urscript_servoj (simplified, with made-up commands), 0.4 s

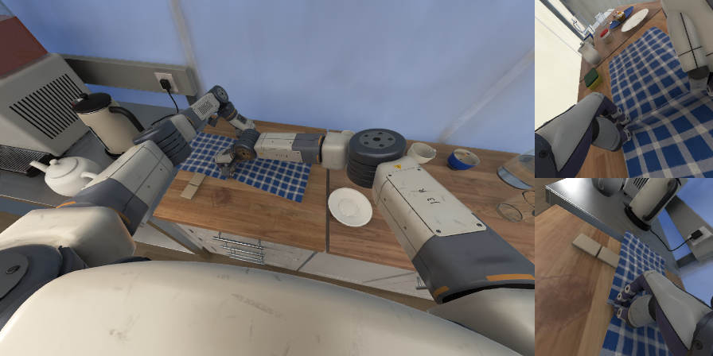R joints 77 -8 -106 66 -102 35 -172, 501 236 16, 1 0 -100, 31 95 0, 1, tips 14 34 125, 24 50 126, 8 51 125, -9 40 58, -21 39 53. L joints 69 18 -64 24 103 -80 -95, 673 203 16, 0 0 -100, 3 100 0, 0, tips 15 -34 124, 21 -50 126, 3 -48 123, -10 -40 58, -21 -40 53. Torso joints 759. Base. Camera 118 12 589, 56 10 -82, 17 -98 0
right: servoj([1.3438, -0.1373, -1.8442, 1.1525, -1.7720, 0.6171, -3.0083])
right: rq_move(252)
right: set_thumb([0.014, 0.034, 0.125])
right: set_index([0.024, 0.050, 0.126])
right: set_middle([0.008, 0.051, 0.125])
right: set_ring([-0.009, 0.040, 0.058])
right: set_little([-0.021, 0.039, 0.053])
left: servoj([1.2015, 0.3084, -1.1209, 0.4126, 1.7890, -1.3967, -1.6533])
left: rq_move(255)
left: set_thumb([0.015, -0.034, 0.124])
left: set_index([0.021, -0.050, 0.126])
left: set_middle([0.003, -0.048, 0.123])
left: set_ring([-0.010, -0.040, 0.058])
left: set_little([-0.021, -0.040, 0.053])
set_torso([0.759])
set_base([0.000, 0.000, 0.0000])

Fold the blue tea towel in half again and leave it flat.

right: servoj([1.3346, -0.1028, -1.7250, 1.2187, -1.8405, 0.7297, -2.9970])
right: rq_move(255)
right: set_thumb([0.019, 0.070, 0.108])
right: set_index([0.019, 0.034, 0.118])
right: set_middle([0.005, 0.035, 0.116])
right: set_ring([-0.010, 0.041, 0.057])
right: set_little([-0.021, 0.040, 0.051])
left: servoj([1.2146, 0.3831, -1.1216, 0.5753, 1.7867, -1.4116, -1.5466])
left: set_thumb([0.019, -0.067, 0.109])
left: set_index([0.019, -0.032, 0.118])
left: set_middle([0.005, -0.038, 0.117])
left: set_ring([-0.010, -0.041, 0.057])
left: set_little([-0.021, -0.041, 0.052])
